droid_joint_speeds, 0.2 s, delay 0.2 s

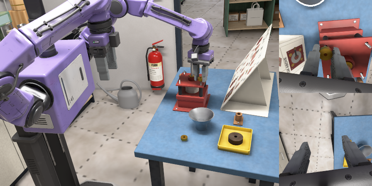R joints 154 45 71 110 95 128 -163, 340 -152 368, 0 0 -100, 0 100 0, 66. L joints 139 -5 2 73 24 -77 92, 599 201 160, 0 0 -100, -92 40 0, 26. Torso joints 668. Base. Camera 634 -855 710, -24 83 -50, 97 22 -11

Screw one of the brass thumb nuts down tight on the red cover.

[-0.02, -0.02, -0.01, -0.02, 0.00, -0.01, -0.01, 0.30, -0.06, 0.00, -0.01, -0.02, -0.01, 0.04, -0.02, 1.00, 0.000, 0.000, 0.000, 0.00]
